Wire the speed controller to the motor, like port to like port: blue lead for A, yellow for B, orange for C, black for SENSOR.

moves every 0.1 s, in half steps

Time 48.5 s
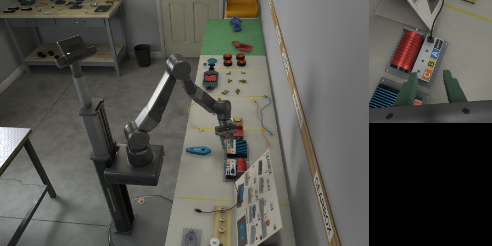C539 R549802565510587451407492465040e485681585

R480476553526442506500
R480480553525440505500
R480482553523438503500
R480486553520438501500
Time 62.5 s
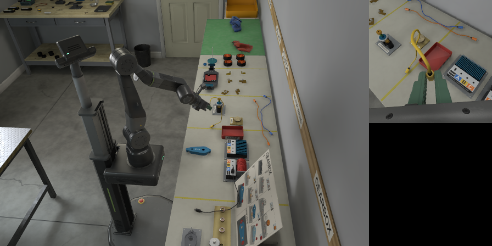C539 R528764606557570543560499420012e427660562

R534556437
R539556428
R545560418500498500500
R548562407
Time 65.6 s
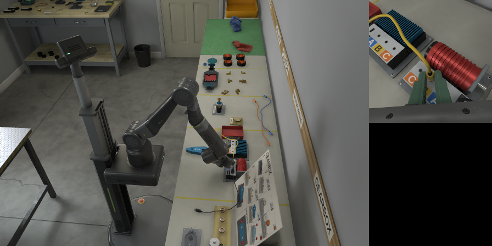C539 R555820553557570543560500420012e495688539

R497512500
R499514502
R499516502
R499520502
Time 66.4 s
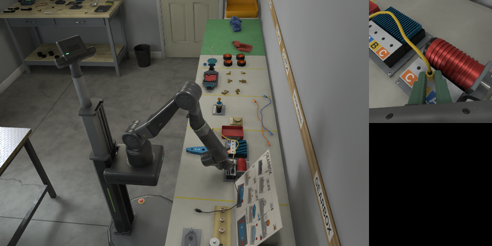C539 R556823553559568544560500420013e499692536

R497524500
hold
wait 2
R499512502
R499506502
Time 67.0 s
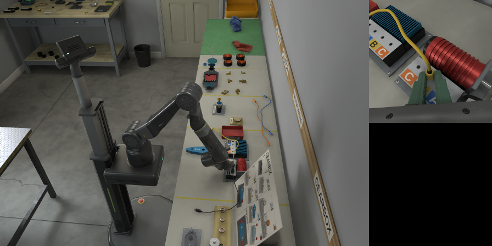C539 R556824553558568544560500420012e499692536

R499504502
R499500502497500503510
R499500502499500502508
hold
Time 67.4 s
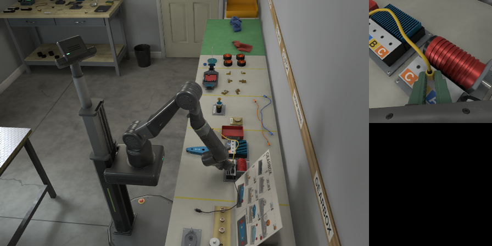C539 R556824553557569544560500420012e499692536

hold
hold
hold
R496496499
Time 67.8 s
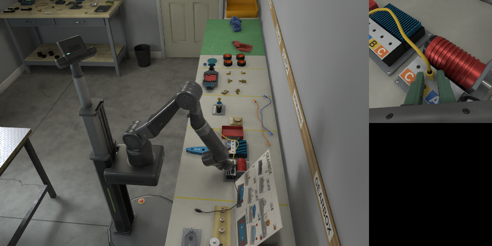C539 R556824553557570543560500420020e499692537

R488484493
R477468487
R468454479
R465446474
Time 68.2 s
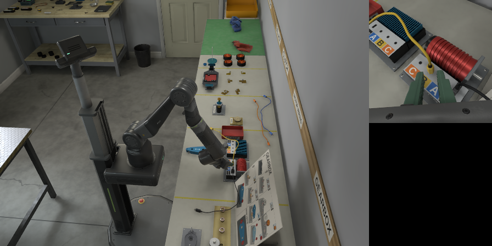C539 R551817549557570543560500420020e493687536

R462430474
R464414475
R474398484
R489394494499504504516
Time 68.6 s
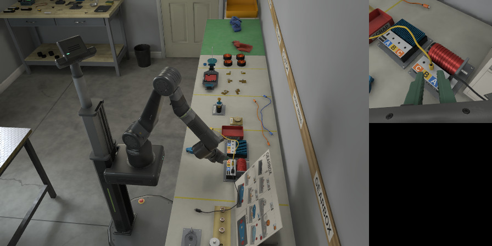C539 R545798545557570543560500420020e476674540

R496426499499518517500
R497468497497534529500
R499494494496546533500
R498502493496550533500
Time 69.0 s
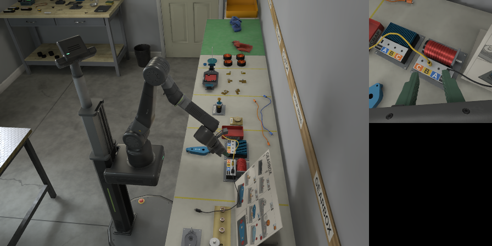C539 R544791544551582527537508407036e464667551

R495504493494550529500
R495504493492550525500
R495502493492548522500
R495502493492546519500
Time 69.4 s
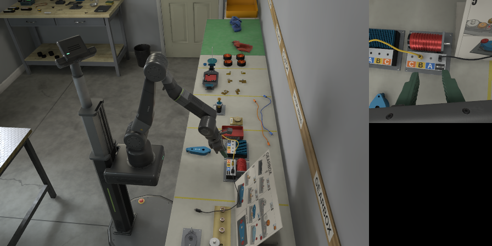C539 R543792542541591507501507400036e463666558

R498500493491542514500
R497500495492536509500
R497500495492528506500
R498500496495520503500
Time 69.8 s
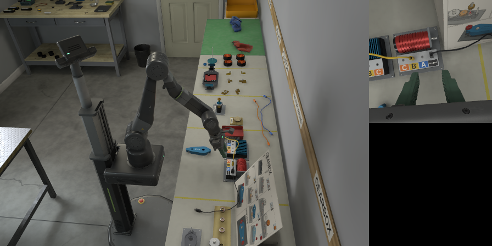C539 R543792541534594493477501403036e465667561

R497500497497512503500
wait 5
R497500500
hold
hold
hold
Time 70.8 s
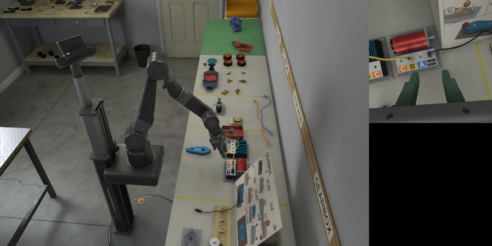C539 R543792541533594491474500403036e465667562

B499503500
B498510500
B496520500
B494531500
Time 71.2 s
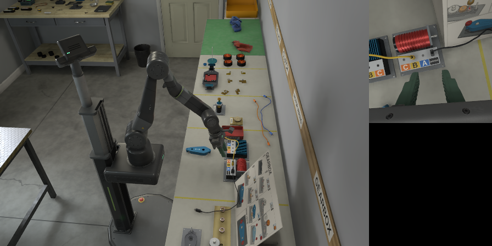C539 R542792545533594491474500403036e465667566

B492540501
R497498503 B491547501
B489553500
B488559500
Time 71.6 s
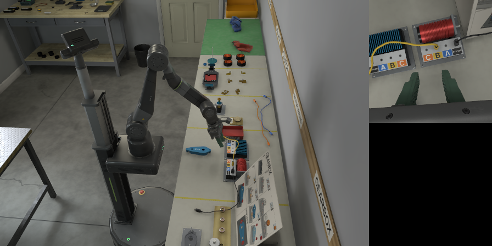C539 R541792565533594491474500403036e463667585

B487564501
B487566501
B486568501
B486568501
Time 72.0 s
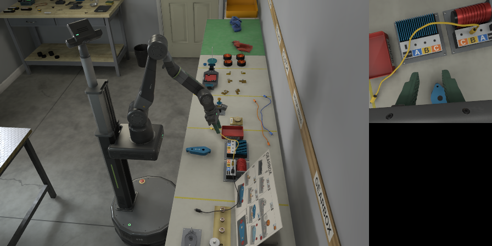C539 R539792594533594491474500403036e461667614

B487567500
B488563500
B488559500
B489554501
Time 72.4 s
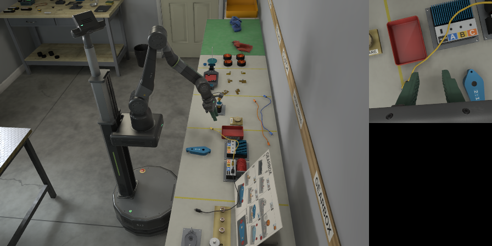C539 R537792622533594491474500403036e459667642

B490548501
B492540501
B494531500
B496521500
